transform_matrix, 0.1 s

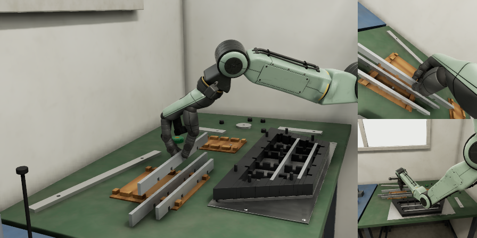R 731 251 83, 1 0 -100, 99 -14 1, 3, tips 19 45 148, 30 67 150, 8 67 149, -14 50 70. Base. Camera 426 1174 417, 31 -92 -25, -95 -31 -4
matrix: 0.135 0.991 0.010 0.731 0.991 -0.135 -0.001 0.251 0.001 0.010 -1.000 0.083; gripper: 0.003; thumb: 0.019 0.045 0.148; index: 0.030 0.067 0.150; middle: 0.008 0.067 0.149; ring: -0.014 0.050 0.070
base: 0.000 0.000 0.000

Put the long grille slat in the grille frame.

matrix: 0.136 0.991 0.002 0.695 0.991 -0.135 -0.012 0.220 -0.012 0.004 -1.000 0.099; gripper: 0.000; thumb: 0.022 0.062 0.142; index: 0.029 0.058 0.146; middle: 0.008 0.060 0.146; ring: -0.014 0.050 0.069
